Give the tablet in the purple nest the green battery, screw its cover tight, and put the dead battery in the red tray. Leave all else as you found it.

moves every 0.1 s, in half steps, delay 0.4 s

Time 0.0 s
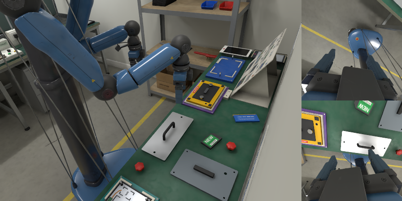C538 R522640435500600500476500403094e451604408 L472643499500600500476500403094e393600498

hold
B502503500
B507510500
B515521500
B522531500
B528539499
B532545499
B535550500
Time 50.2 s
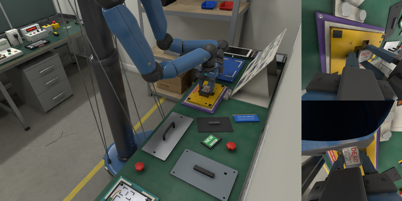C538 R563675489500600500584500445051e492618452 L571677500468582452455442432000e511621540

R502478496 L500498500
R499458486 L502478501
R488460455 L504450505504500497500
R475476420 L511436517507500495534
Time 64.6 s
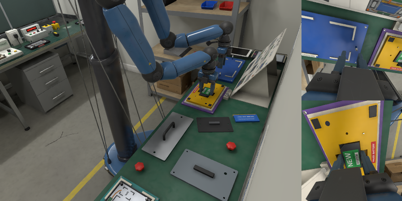C538 R564679489500600500417500555051e492618452 L595666535500600500445500417034e516619541

hold
R498508499
R498502499499500502510
hold
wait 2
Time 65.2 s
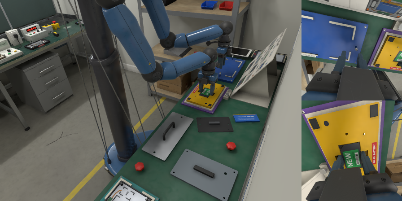C538 R564680489500600500417500555051e493618452 L594666535500600500445500417034e516619541

hold
R500498500
hold
hold
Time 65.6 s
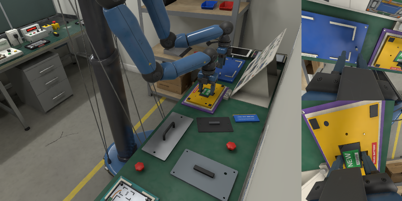C538 R563681489500600500417500555061e492618452 L595666536500600500445500417034e516619541

hold
R500482500 L500502479
R500462500 L501504457
R499446497500496500500 L501504435
R499442490500488500475 L501506414
R496458461500460500500 L501508402
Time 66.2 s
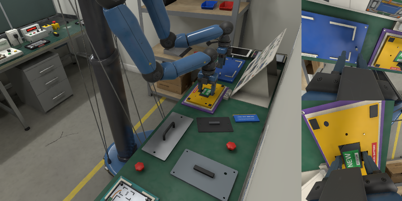C538 R563680489500600500417500555061e493618452 L595666536500600500445500417034e516619541

R494480431500428500500 L503508399
R494492415500412500500 L503508399
R494498410500406500500 L502510403
R494500410499404502500 L501516423
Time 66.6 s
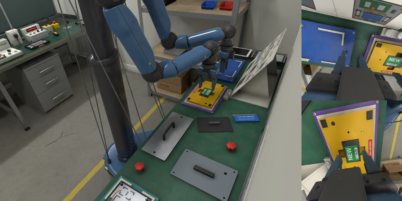C538 R563670488500600500414500552061e492618452 L595667522500600500445500417034e518619538

R493500412497404501500 L501524444
R493500412498406499500 L501530469
R492500414500406500500 L501530489
R494500415500404500500 L499522497
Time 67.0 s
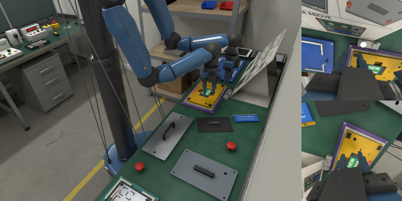C538 R562667471500600501400500493036e487620446 L596669500500600501445500417034e522616530

R493500412498404499500
R495506422498416499500
R497516439498434499500
R497528460497456501500
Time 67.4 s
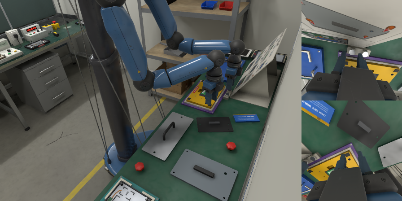C538 R561667451500600501430501429036e483621441 L596675492500600500445500417034e525615527

R498536483497480501500 L499500502
R499528497500494500500
R499512502
hold
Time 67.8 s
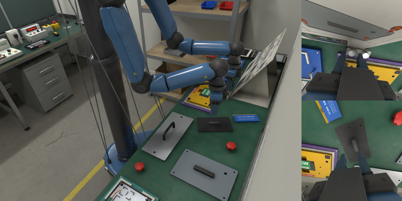C538 R560669434500600501485501401036e481622438 L596676492500600500445500417034e524615527

hold
R500502500500500500494 L500500500
R501514498 L501508498
R501526498 L502516496500500500497
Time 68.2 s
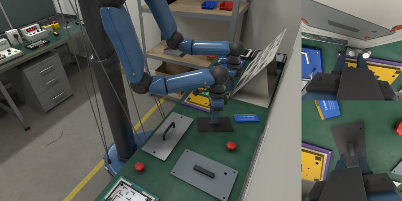C538 R560674432500600500494500400036e480622437 L596676492500600500445500417034e524615527

R498530499 L502518496
R498528499 L501516498500500500494
R498524499 L500510500
R500520500 L500504500
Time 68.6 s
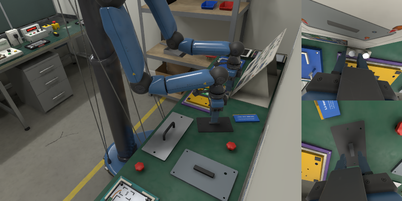C538 R560676432500600500494500400036e480622437 L596677492500600500445500417034e525615527

hold
R500502500 L500500500
R500500500500500500470 L500500500500500500482
hold
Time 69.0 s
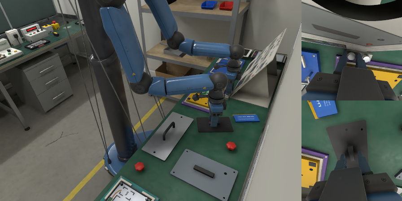C538 R560682432500600500494500400036e480622437 L596681491500600500445500417028e525615526

hold
hold
hold
hold
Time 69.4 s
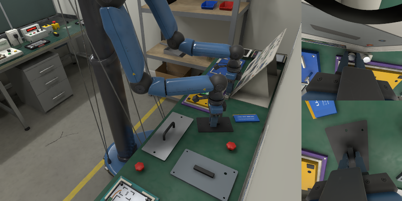C538 R560684432500600500494500400016e480622437 L597681491500600500445500417021e525615526

R500480500 L500484500
R499458502 L499466502
R499436506500498500500 L498452508500496500500
R499426515500492500500 L497446519500486500500
R502444547500474500500 L494462549500464500500
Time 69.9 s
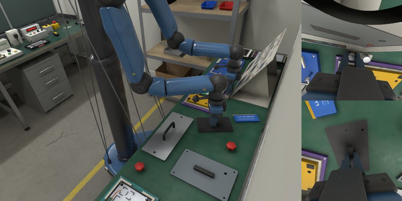C538 R560683432500600500494500400013e480622437 L596681491500600500445500417020e525615526

R505470583500456500500 L488486580500444500500
R508488607500442500500 L488498589500440500500
R507496617500436500500 L491500579500446500500
R506498619500436500500 L493500558502460501500
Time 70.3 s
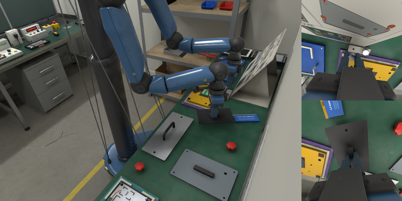C538 R560669434500600500499500400013e480622438 L596670494500600500452500412020e524615527

R506500619502436501500 L493500537502472501500
R506500615502436501500 L498500517
R506502606502440501500 L500500504500496500500
R505510583503454499500
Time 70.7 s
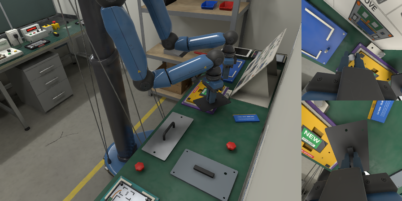C538 R561667458500600499542499409013e483621441 L594670512500600500492500400020e518618535

R503522554501472498500
R502530526501486498500
R501532507
R499520497
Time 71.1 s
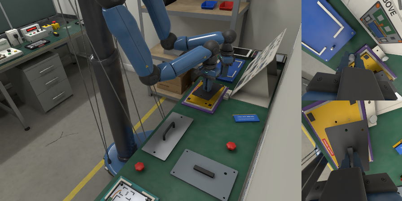C538 R562667482500600500578500437013e489619449 L593670515500600500501500400020e517619536

R499506497 L498500499
R500500500
hold
hold
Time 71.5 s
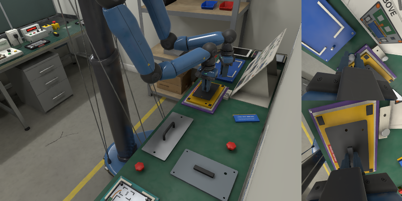C538 R562674487500600500584500445013e491618451 L593670515500600500501500400020e517619536

hold
R500502500
R502506501
R502508501
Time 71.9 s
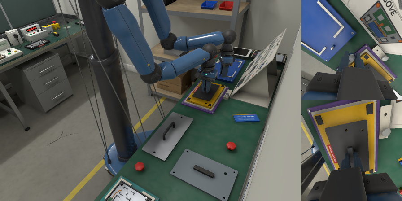C538 R562674487500600500583500445013e491618451 L593670515500600500501500400020e516619536

R500506500
R500506500
R500508500500500500519
hold
hold
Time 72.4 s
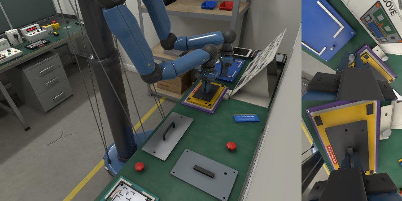C538 R563676487500600500583500445013e491618451 L593670515500600500501500400020e516619536

hold
hold
hold
R498482499
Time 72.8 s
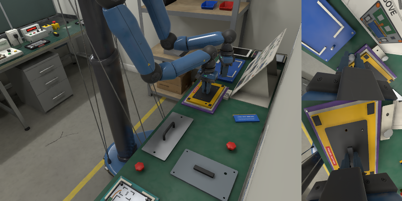C538 R563677487500600500583500445019e491618451 L593670515500600500501500400020e516619536

R500466500500504500500
R514466499500524500503
R531474494500548500500
R546486491500572500500
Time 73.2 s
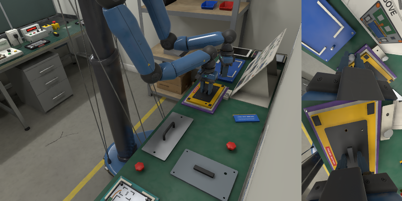C538 R563677487500600500583500445032e491618451 L593670515500600500501500400020e516619536

R553494490500588500500
R558498490500592500500
R559500489500594500500
R557498488500594500500
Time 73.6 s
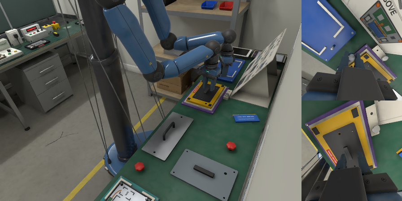C538 R567670486500600500567500425035e494617452 L593670515500600500501500400020e516619536

R556500489500592500500
R550508491500582500500
R541516492501568498500
R523526496501542498500
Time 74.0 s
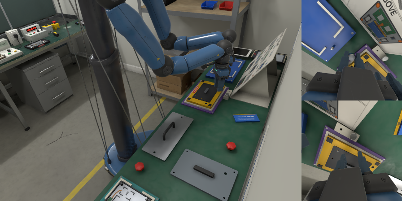C538 R580670484500600500502500400035e504613454 L593670515500600500501500400020e516619536

R508530498500516500500
R501520498500504500500
R500506500
hold
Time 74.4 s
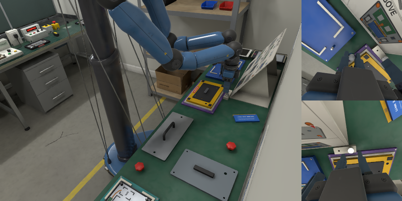C538 R590673482500600500448500415035e514607456 L593670515500600500501500400020e516619536

hold
R500508500
R500516500498500499497
R500518500
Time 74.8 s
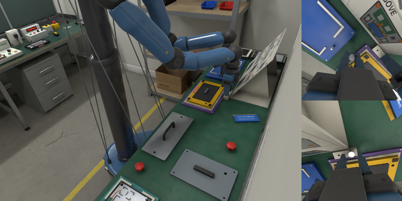C538 R590676482500600500445500417035e516605456 L593670515500600500501500400020e516619536

R499514502
R499510502500500500496
R500506500
hold
hold
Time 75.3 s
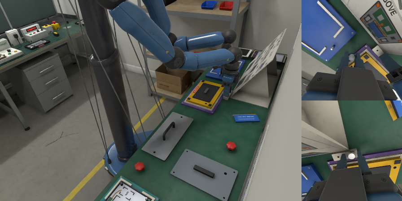C538 R590679482500600499445500417032e516605456 L593670515500600500501500400020e516619536

R500498500500500500482
hold
hold
hold
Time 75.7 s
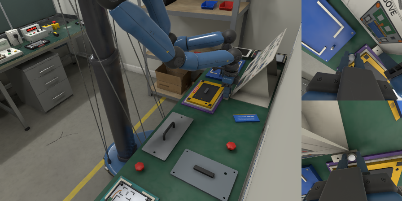C538 R590681482500600499445500417028e517605456 L593670515500600500501500400020e516619536

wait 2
R500482500
R498464499500498500500
R494452499500484500500
R486448497500468500500
